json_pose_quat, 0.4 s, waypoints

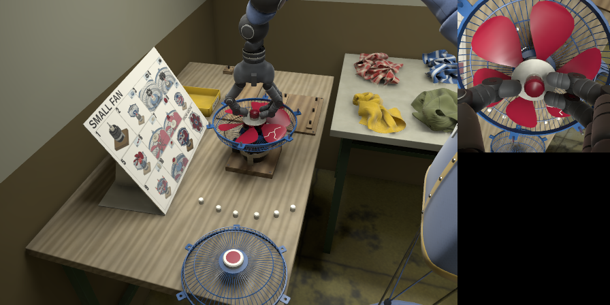R 662 -109 164, 0 0 -100, -93 -36 0, 31, tips 0 -28 158, 15 26 160, -15 26 160. Base. Camera 316 779 782, 34 -70 -62, -91 -41 -4
{"arm": {"position": [0.662, -0.109, 0.164], "rotation": [0.000, 0.824, -0.567, 0.000], "gripper": 0.031, "thumb": [0.000, -0.028, 0.158], "index": [0.015, 0.026, 0.160], "middle": [-0.015, 0.026, 0.160]}, "base": [0.000, 0.000, 0.000]}

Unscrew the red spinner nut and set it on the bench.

{"arm": {"position": [0.662, -0.110, 0.165], "rotation": [-0.001, 0.558, -0.830, -0.001], "thumb": [0.000, -0.029, 0.158], "middle": [-0.015, 0.025, 0.160]}}
